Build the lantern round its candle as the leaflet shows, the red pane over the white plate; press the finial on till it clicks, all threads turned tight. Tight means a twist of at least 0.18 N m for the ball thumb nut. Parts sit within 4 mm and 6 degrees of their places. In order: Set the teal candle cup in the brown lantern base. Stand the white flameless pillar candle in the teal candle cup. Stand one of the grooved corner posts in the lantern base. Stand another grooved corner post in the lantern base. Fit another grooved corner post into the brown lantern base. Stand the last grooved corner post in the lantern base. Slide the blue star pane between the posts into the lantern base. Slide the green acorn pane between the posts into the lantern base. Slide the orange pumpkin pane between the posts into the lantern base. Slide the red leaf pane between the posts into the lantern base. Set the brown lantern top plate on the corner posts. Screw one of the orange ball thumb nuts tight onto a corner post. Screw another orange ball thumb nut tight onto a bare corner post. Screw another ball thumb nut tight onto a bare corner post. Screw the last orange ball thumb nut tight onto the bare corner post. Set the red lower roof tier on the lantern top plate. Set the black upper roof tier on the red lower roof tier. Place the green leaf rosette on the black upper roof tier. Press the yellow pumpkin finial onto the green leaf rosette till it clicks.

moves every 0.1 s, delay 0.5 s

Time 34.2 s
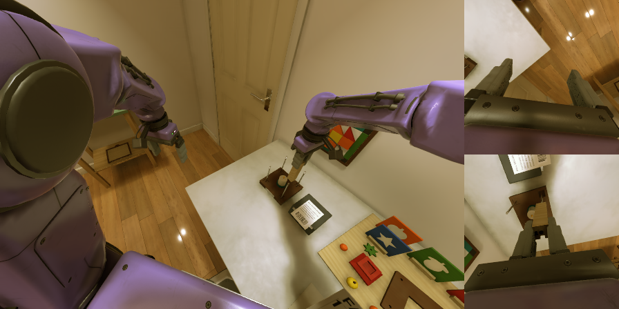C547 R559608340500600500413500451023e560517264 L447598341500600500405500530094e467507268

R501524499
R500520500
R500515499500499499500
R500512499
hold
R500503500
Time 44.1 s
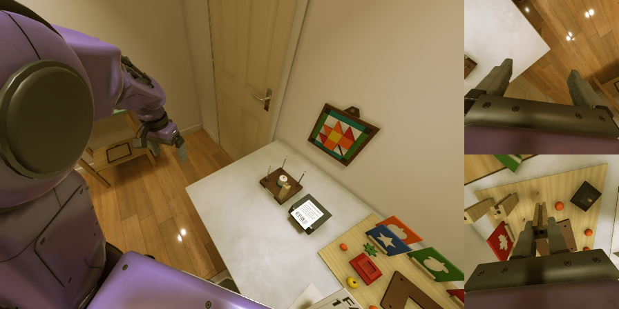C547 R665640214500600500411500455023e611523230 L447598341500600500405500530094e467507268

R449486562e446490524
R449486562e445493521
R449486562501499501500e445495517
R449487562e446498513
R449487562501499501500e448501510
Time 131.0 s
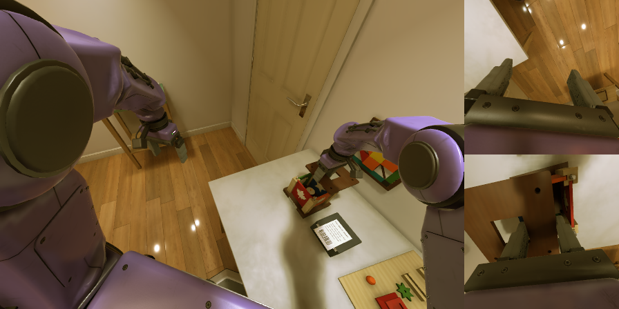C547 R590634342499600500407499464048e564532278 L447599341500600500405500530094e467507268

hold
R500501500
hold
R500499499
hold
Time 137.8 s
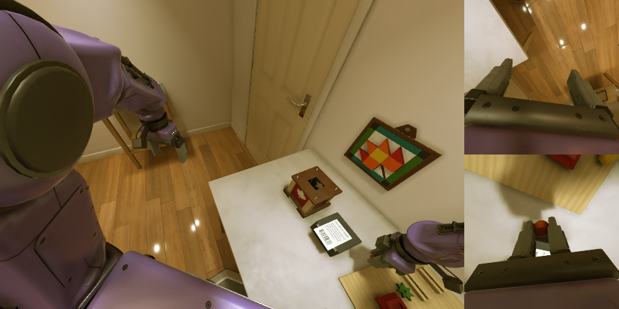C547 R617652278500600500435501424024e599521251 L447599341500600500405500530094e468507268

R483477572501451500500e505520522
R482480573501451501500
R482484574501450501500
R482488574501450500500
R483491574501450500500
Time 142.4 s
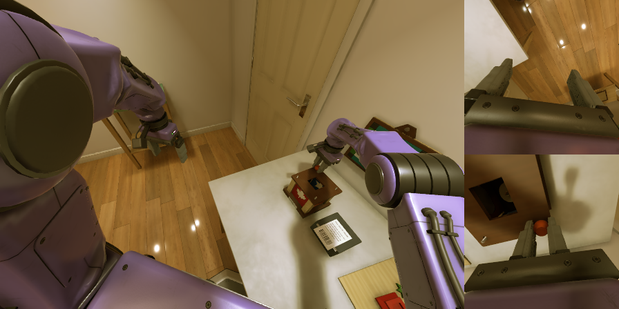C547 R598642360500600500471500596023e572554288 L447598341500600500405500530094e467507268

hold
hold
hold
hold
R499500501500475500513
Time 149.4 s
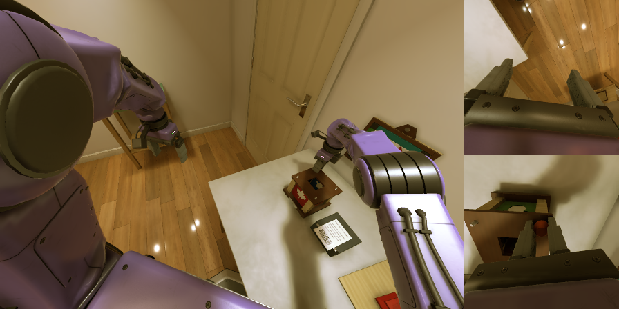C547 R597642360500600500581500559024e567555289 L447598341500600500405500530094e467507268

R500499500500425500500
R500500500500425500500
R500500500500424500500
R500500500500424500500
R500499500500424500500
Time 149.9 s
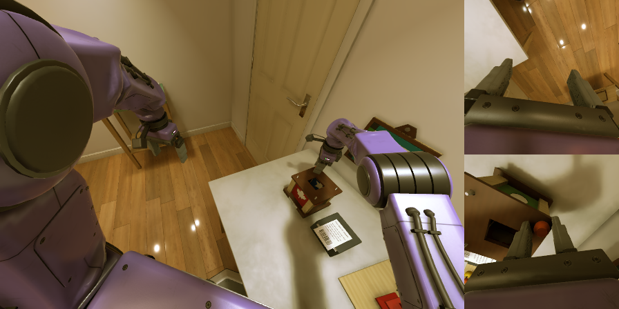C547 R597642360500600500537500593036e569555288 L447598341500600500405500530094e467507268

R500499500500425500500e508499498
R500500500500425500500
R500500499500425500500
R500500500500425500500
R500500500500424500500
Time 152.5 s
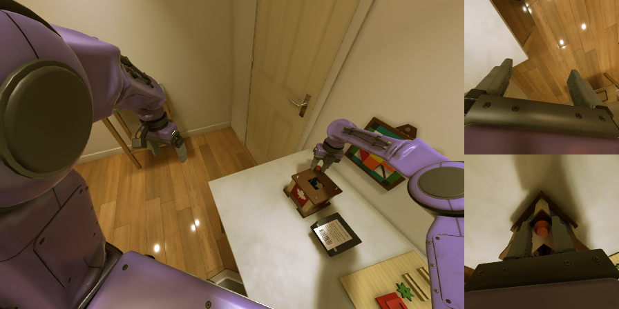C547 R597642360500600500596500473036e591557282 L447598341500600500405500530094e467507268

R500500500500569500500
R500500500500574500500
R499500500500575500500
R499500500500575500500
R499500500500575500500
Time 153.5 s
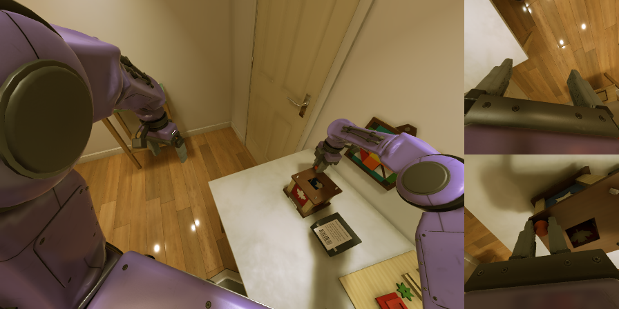C547 R597642360500600500507500400024e585554284 L447598341500600500405500530094e467507268

R500500500500575500500
R500500500500576500500
R500500500500576500500
R500500500500576500500
R500500500500575500500
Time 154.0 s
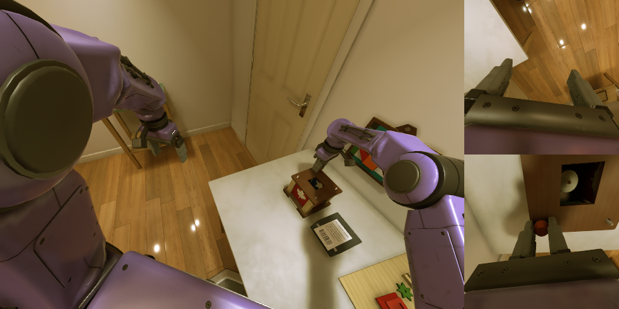C547 R597642360500600500408500460024e580553285 L447598341500600500405500530094e467507268

R500500500500575500500
R500500500500575500500
R500500500500576500500
R500500500499576500500
R500500500499576500500
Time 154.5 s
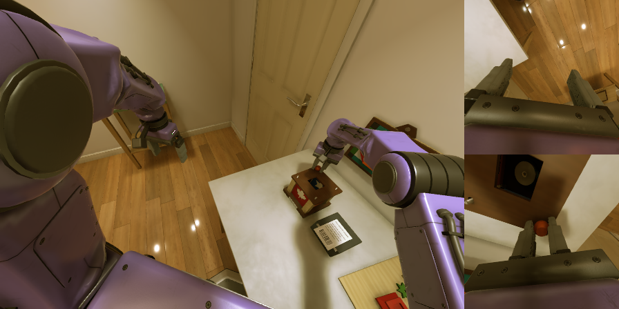C547 R597642360500600500425500566024e575553287 L447598341500600500405500530094e467507268

R500500500499575500500
R500500500500562500500
R500500500500538499500
hold
hold
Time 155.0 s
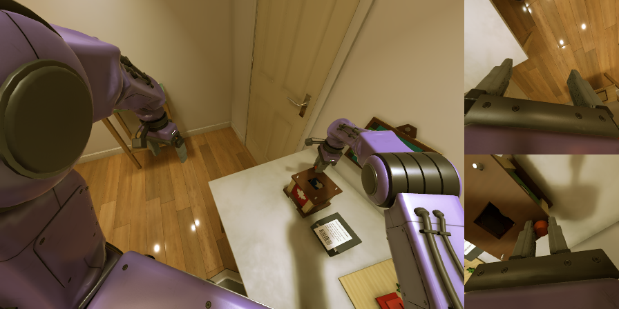C547 R597642360500600500526500597024e570554288 L447598341500600500405500530094e467507268

R500500500500501500500
hold
hold
R500500500500475500512e499499499
R500500499500450500500
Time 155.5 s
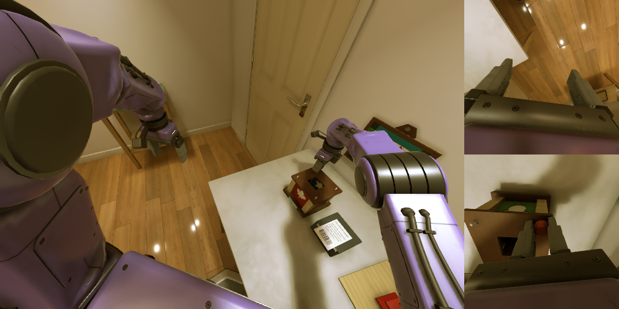C547 R597642360500600500580500560024e568555288 L447598341500600500405500530094e467507268

R500500499500431500500
R500500500500426500500
R500500500500425500500
R500500500500425500500
R500500500500425500500
R500500500500424500500
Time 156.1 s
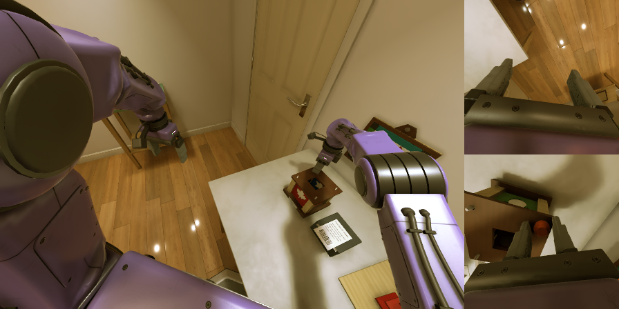C547 R597642360500600500556500583036e568555288 L447598341500600500405500530094e467507268

R500499500500424500500
R500499500500424500500e509499499
R500499500500425500500
R499500500499425500500
R499500499499425500500
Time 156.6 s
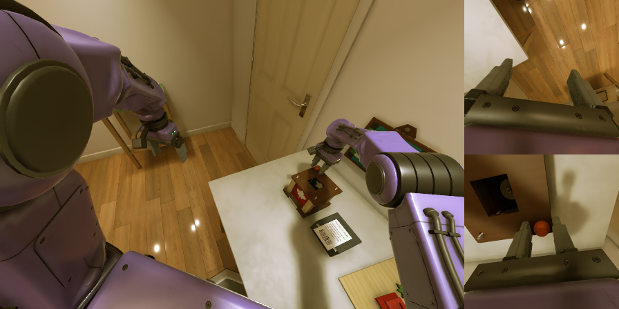C547 R597642360500600500451500587036e572553287 L447598341500600500405500530094e467507268

R500500500500424500500
R501500500500424500500
R500500500500425500500
R500500500500425500500
R500500500500425500500
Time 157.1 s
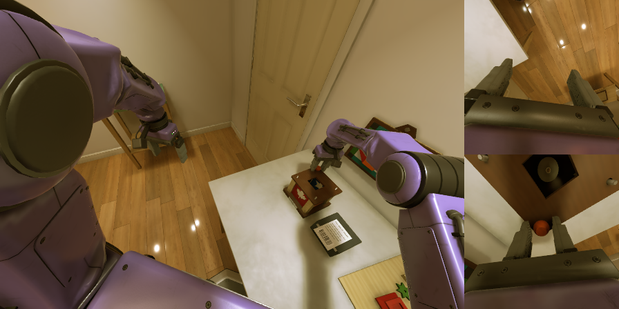C547 R597642360500600500400500493036e577553286 L447599341500600500405500530094e467507268

R500500500500424500500
R500500500500424500500
R500500500500425500500
R500500500500425500500
R500499500500425500500
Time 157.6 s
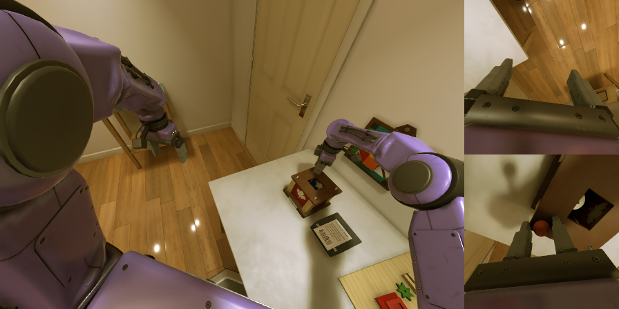C547 R597642360500600500463500407036e582553285 L447599341500600500405500530094e467507268

R500499500500429501500
R500500500500449501500
hold
R500500500
hold
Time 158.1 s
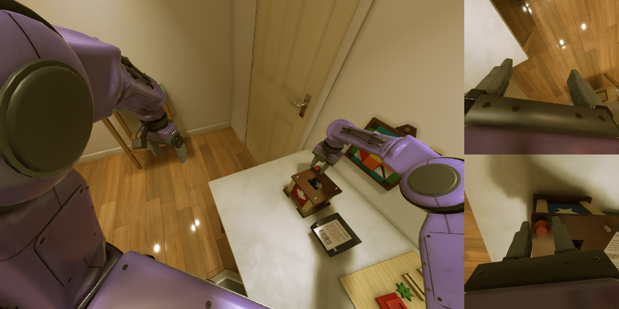C547 R597642360500600500567500426036e588555283 L447599341500600500405500530094e467507268

hold
hold
R500500499500501500477
R500500499500506500500
R500500500500526500500
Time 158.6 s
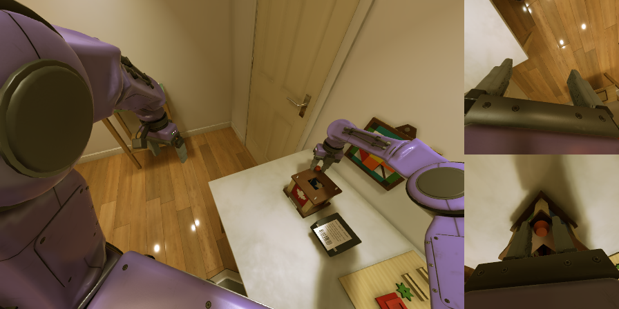C547 R597642360500600500596500473036e591557282 L447599341500600500405500530094e467507268

R499500500500548500500
R499500500500565500500
R499500500500572500500
R500500500500574500500
R500500499500575500500
R500500499500576500500
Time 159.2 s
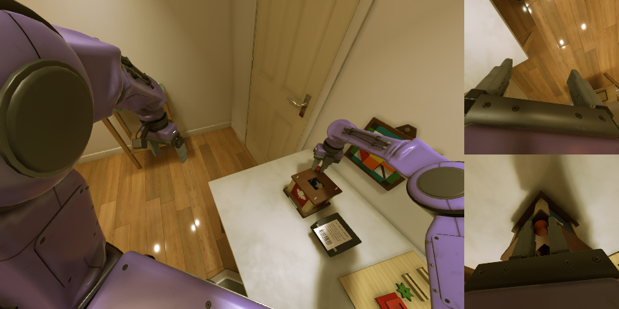C547 R597642360500600500593500464025e591557282 L447599341500600500405500530094e467507268

R500500499499576500500
R500500499499575500500
R500500499499575500500
R500500499499575500500
R500500499499576500500
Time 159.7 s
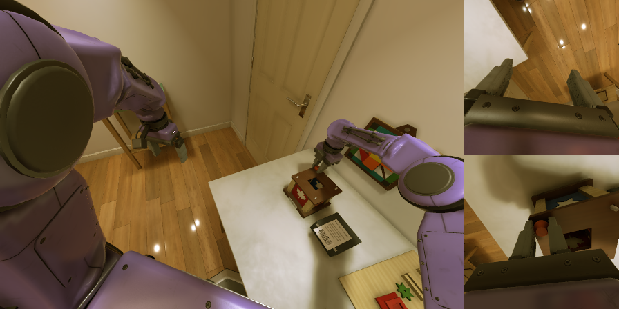C547 R597642360499600500518501402025e586554284 L447599341500600500405500530094e467507268

R500500499499576500500
R499500499500576500500
R499500499500575500500
R499500499500575500500
R499500499500575500500
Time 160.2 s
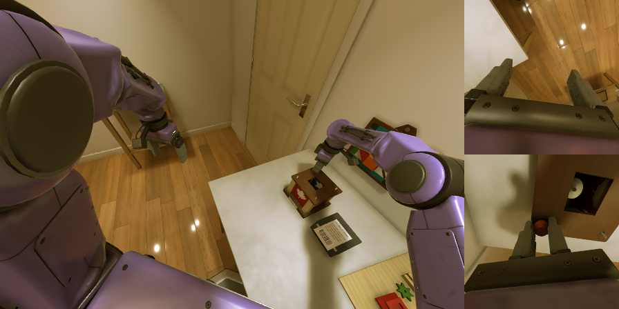C547 R597642360500600501419500441025e580553285 L447599341500600500405500530094e467507268

R499500499500575500500
R499500499500576500500
R499500499500576500500
R500500499500576500500
R500500499500575500500
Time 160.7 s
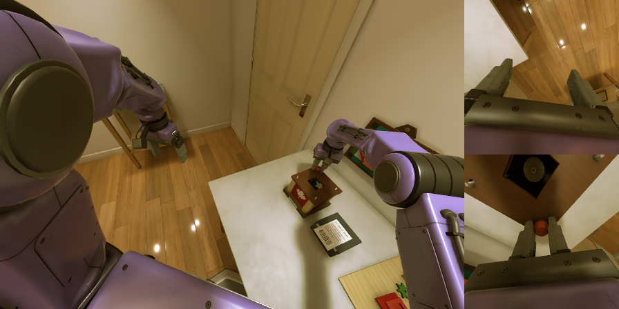C547 R597642360500600500412500547025e575553287 L447599341500600500405500530094e467507268

R500500499500575500500
R500500499500571500500
R499500499500551500500
R499500499500527500500
hold
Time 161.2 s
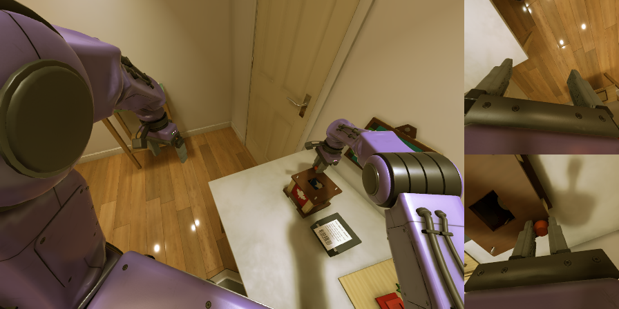C547 R597642360500600500504500600025e570554288 L447599341500600500405500530094e467507268

hold
hold
R500500499500475500511e501500500
R500500499500450500500
R500499500500431500500
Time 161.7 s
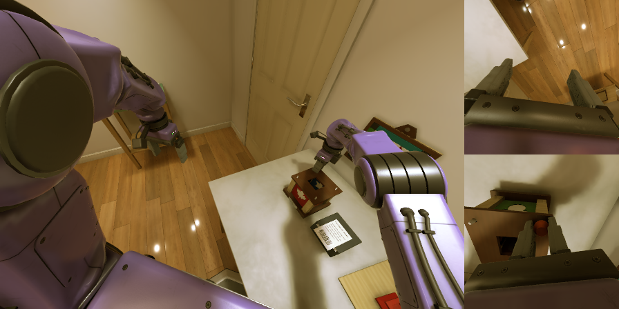C547 R597642360500600500580500561025e567555288 L447599341500600500405500530094e467507268

R500499500500425500500
R500500500500424500500
R500500500500424500500
R500500500500425500500e508499499
R500499500500425500500
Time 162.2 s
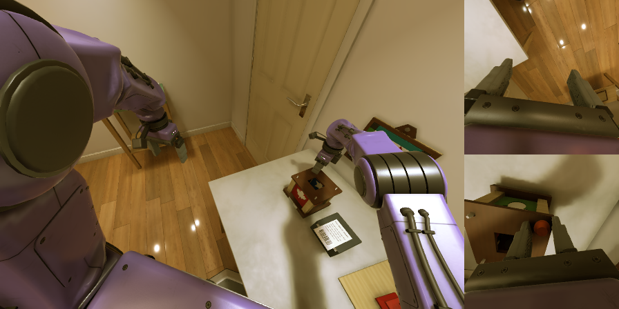C547 R597642360500600500565500576036e568555288 L447599341500600500405500530094e467507268

R500499500500425500500
R500499500500424500500
R500500500500424500500
R500500500500424500500
R500500500500425500500
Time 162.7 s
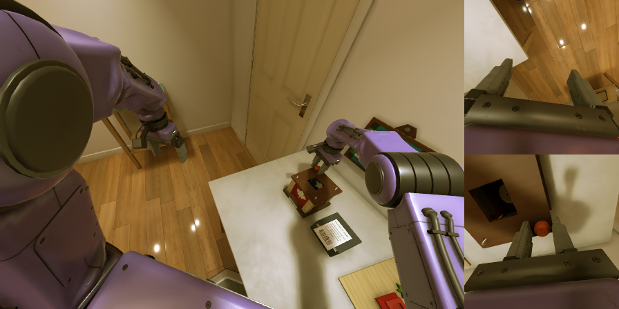C547 R597642360500600500460500592036e572553287 L447598341500600500405500530094e467507268

R500500500500425500500
R500500500500425500500
R500500500500425500500
R500500500500425500500
R500500500500424500500
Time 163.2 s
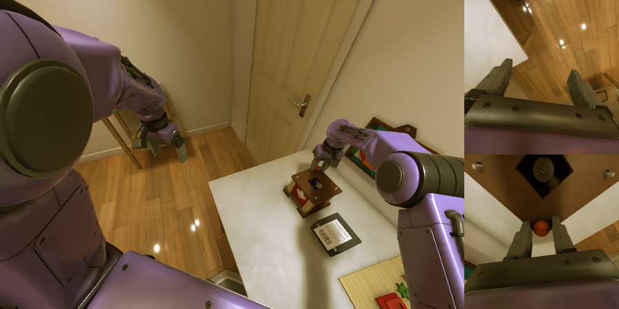C547 R597642360500600500400500504036e577553286 L447598341500600500405500530094e467507268

R500500500501424500500
R500500500501424500500
R500500500500425500500
R500500500500425500500
R500499500500425500500
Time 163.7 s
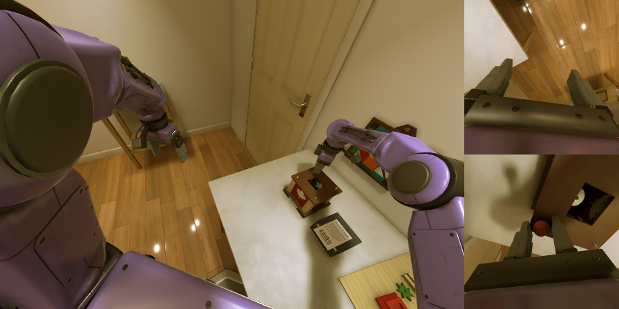C547 R597642360500600500443500418036e583554285 L447598341500600500405500530094e467507268

R500499500500429500500
R500500500500449500500
R500500500
hold
hold
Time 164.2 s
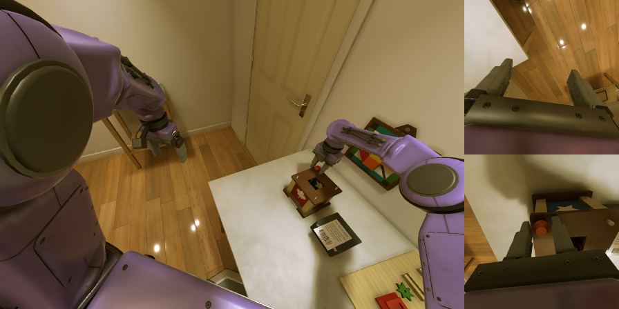C547 R597642360500600500559500419036e588556283 L447598341500600500405500530094e467507268

hold
R500500500500501500478
R500500500500506500500
R500500500500524500500
R500500500501545500500
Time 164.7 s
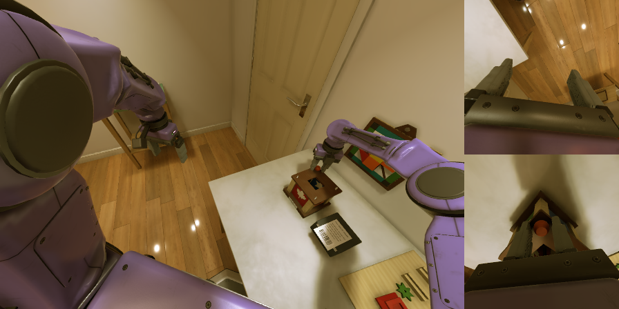C547 R597642360500600500596500473036e591557282 L447598341500600500405500530094e467507268

R500500500500560500500
R500500500500567500500
R500500500500569500500
R500500500500570500500
R500500500500570500500
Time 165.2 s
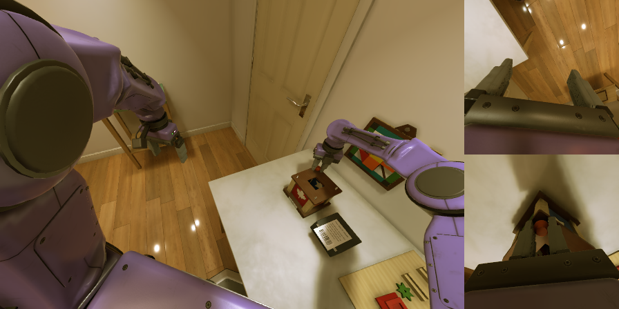C547 R597642360500600500591500459024e591557282 L447598341500600500405500530094e467507268

R500500499500570500500
R500500499500570500500
R500500499499571500500
R500500499499571500500
R500500499499570500500
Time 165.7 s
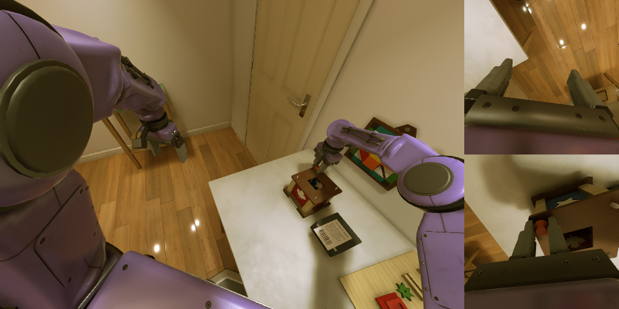C547 R597642360500600500515500401024e586555284 L447598341500600500405500530094e467507268

R500500499500570500500
R500500499500570500500
R500500499500570500500
R500500499499570500500
R500500499499570500500
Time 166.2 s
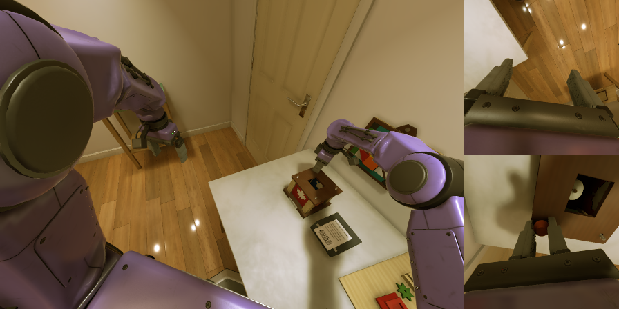C547 R597642360500600500422500437024e581553285 L447598341500600500405500530094e467507268

R500500499499567500500
R500500500500547499500
R500500500500525499500
hold
hold
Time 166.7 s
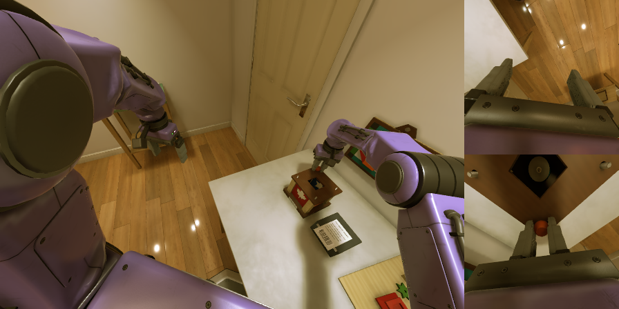C547 R597642360500600500406500535023e576553286 L447599341500600500405500530094e467507268

hold
hold
R500500499500515500500
R500500499500529500500
R500500499500540500500
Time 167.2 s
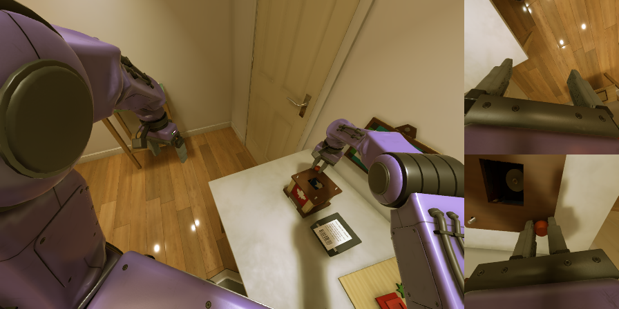C547 R597642360500600500437500577023e573554287 L447598341500600500405500530094e467507268

R500500499500541500500
R500500499500530500500
hold
hold
hold
hold
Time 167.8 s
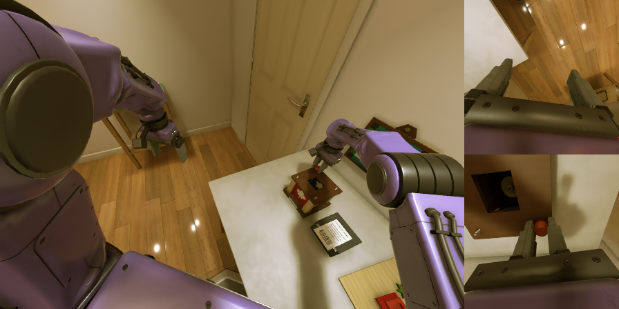C547 R597642360500600500459500591023e572554287 L447599341500600500405500530094e467507268

R500500499500515500500
R500500499500530500500
R500500499500541500500e491503503
R500500499500542500500
R500500499500531500500
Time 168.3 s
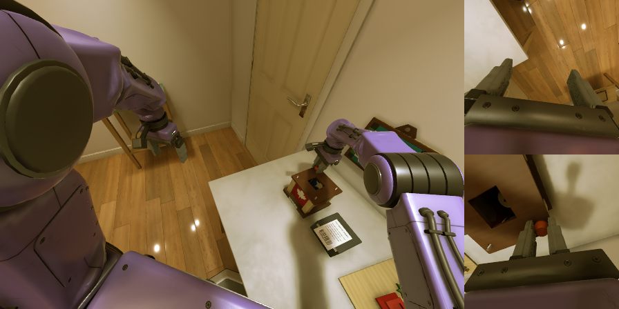C547 R597642360500600500484500599023e571554288 L447599341500600500405500530094e467507268

hold
hold
hold
hold
R500499499499501500518
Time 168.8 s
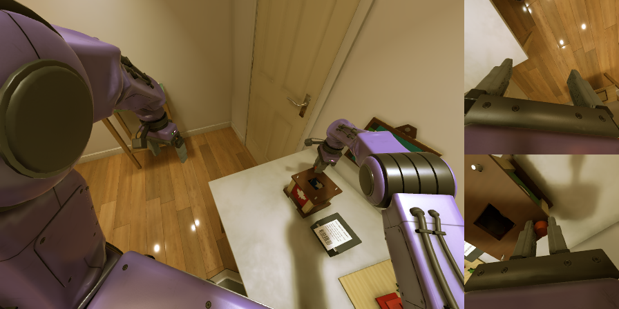C547 R597642360500600500522500597023e569554288 L447599341500600500405500530094e467507268

hold
hold
hold
hold
hold
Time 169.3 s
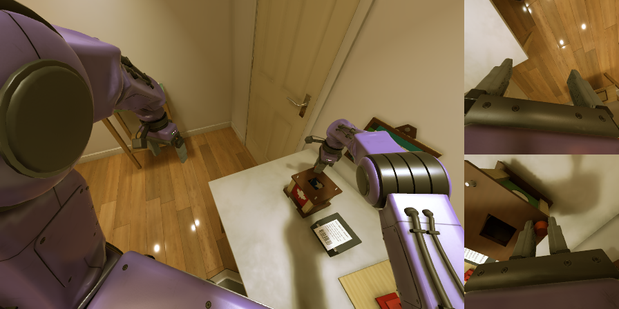C547 R597642360500600500536500593024e568555288 L447599341500600500405500530094e467507268

R500490500
R500481500
R500474500
R500475499
R500482500
R500491500500500500500
R500498500
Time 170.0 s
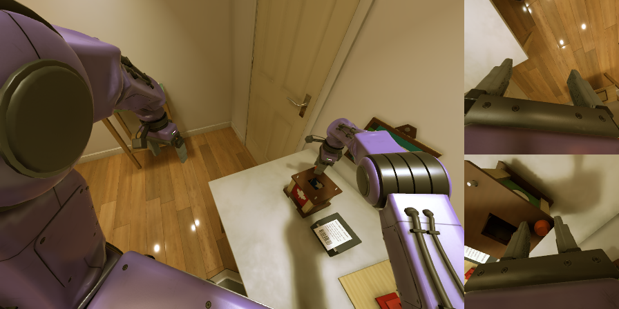C547 R597642360500600499537501593042e569555288 L447599341500600500405500530094e467507268

hold
hold
hold
B496500497
B483500491
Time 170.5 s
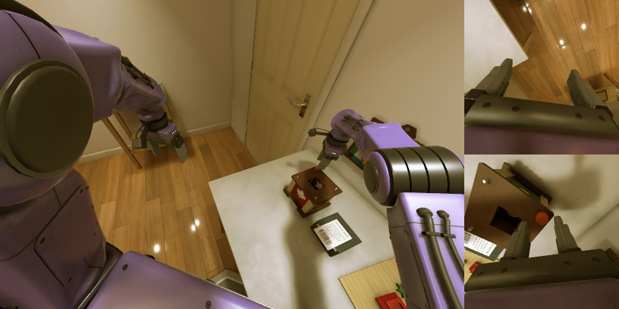C547 R597633360500600500537500593042e568550287 L447599341500600500405500530094e467507268

B468501483
B459501479
B459501480
B469500486
B485500493
hold
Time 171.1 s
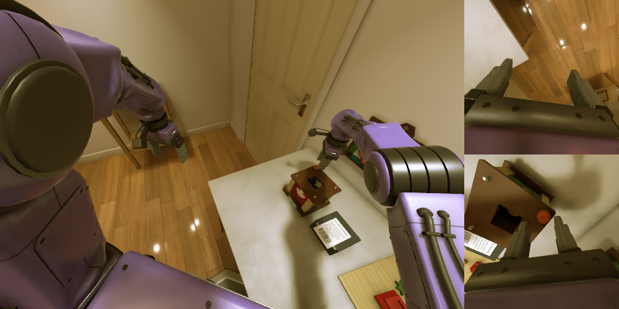C547 R597634359500600499536501593042e568550285 L447599340500600499405500530094e467507266

hold
hold
hold
hold
hold
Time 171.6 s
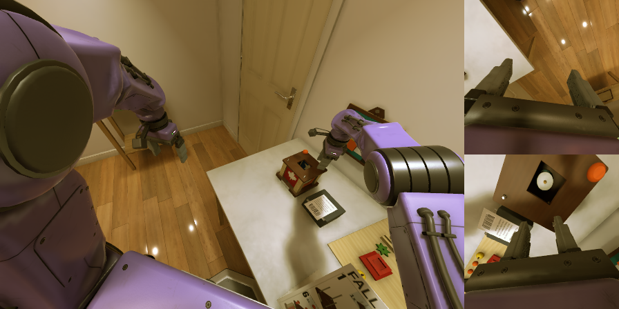C546 R598632361500600501537499593042e569550290 L447598342500600501405500530094e468507271

hold
hold
hold
hold
hold
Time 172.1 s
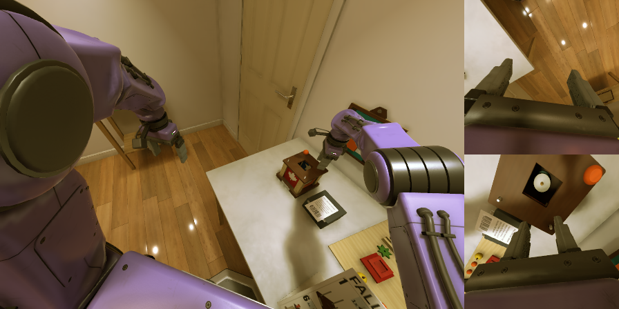C547 R597633361500600500536500593042e568550288 L447598341500600500405500530094e467507269

hold
R503503485500490500500
R507507467500479500500
R511511445500466500500
R512515432500459500500
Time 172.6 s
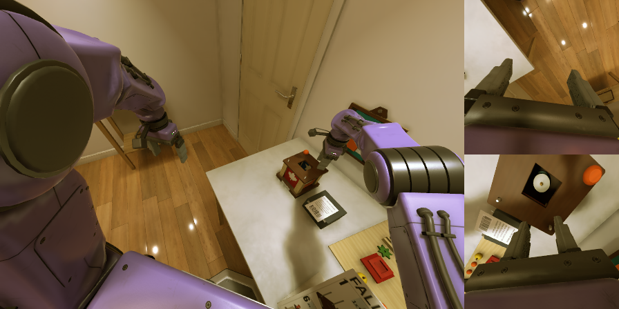C547 R597633360500600500536500593042e568550287 L447599341500600500405500530094e467507268

R513518424500454500500
R514520422500452500500
R515521422499451500500
R514521423499451500500
R514521422499451500500
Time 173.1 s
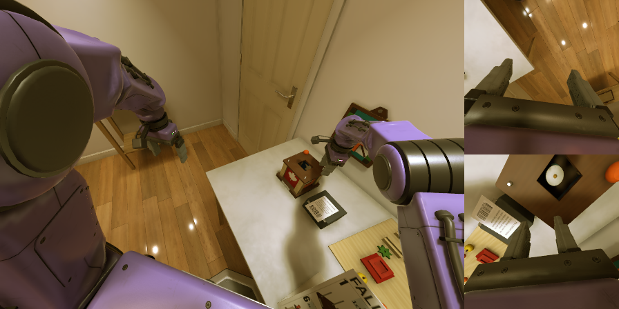C547 R599635351500600500517500598042e567542283 L447599340500600500405500530094e467507267

R514521422499452500500
R514521422499452500500
R514521423499452500500
R514521423499452500500
R514521423499452500500
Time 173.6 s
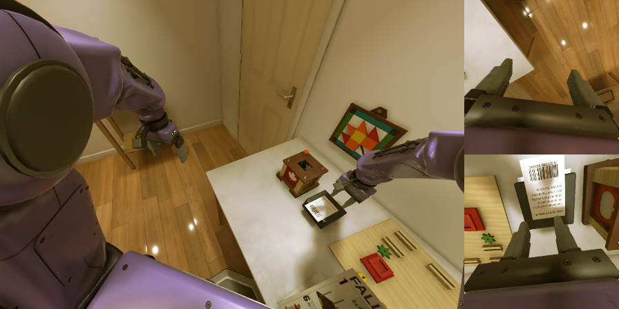C547 R606643319500600501450500587042e575526271 L447599341500600500405500530094e467507268

R514521423499452500500
R514521424500452500500
R513520428500455500500
R512518435499460500500
R509514450499469499500
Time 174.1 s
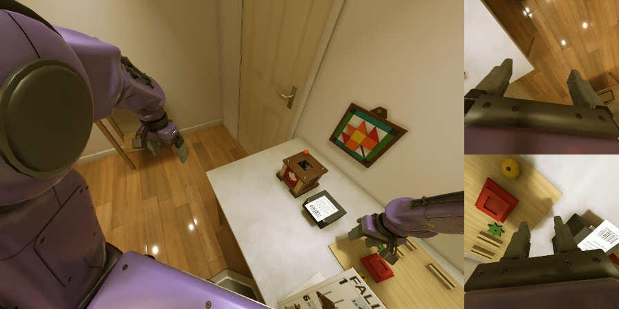C547 R612652286500600500405500533042e592521257 L447599341500600500405500530094e467507268

R507509466499479499500
R505504482499489499500
hold
hold
hold
